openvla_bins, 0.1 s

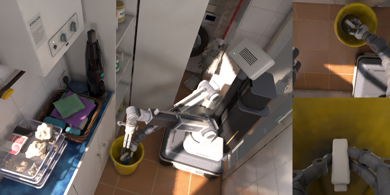R -180 483 1768, -58 77 26, -66 -63 41, 18, tips 0 -19 145, 12 17 146, -12 16 146. L -104 242 1355, -12 63 77, 25 -73 63, 126, tips 0 75 145, 12 -74 147, -12 -74 147. Camera 1926, 11 -63 -77

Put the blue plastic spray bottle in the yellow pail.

128 128 128 128 128 128 36 128 126 128 128 130 128 128 130 128 128 128 128 128 128 128 255 128 128 128 128 128 128 128 128 128
